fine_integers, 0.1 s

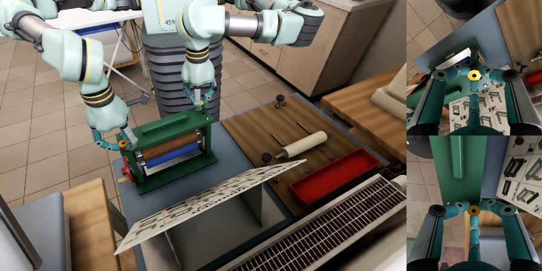R 569 -196 949, -1 0 -100, 99 -14 -1, 20, tips 0 -18 145, 16 8 145, -15 9 145. L 434 23 949, 0 0 -100, -32 95 0, 19, tips 0 17 145, 15 -9 145, -15 -9 145. Base. Camera 938 -23 1369, -66 7 -75, 13 99 -2
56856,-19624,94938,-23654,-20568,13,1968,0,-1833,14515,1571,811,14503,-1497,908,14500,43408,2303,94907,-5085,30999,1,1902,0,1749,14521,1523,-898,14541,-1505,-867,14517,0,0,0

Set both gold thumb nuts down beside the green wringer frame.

56837,-19597,95010,-23678,-20543,15,468,0,-895,14047,489,84,13899,-810,417,14090,43468,2326,94996,-5037,30997,0,411,0,504,13908,-324,98,13451,213,127,13513,-2,-2,-1
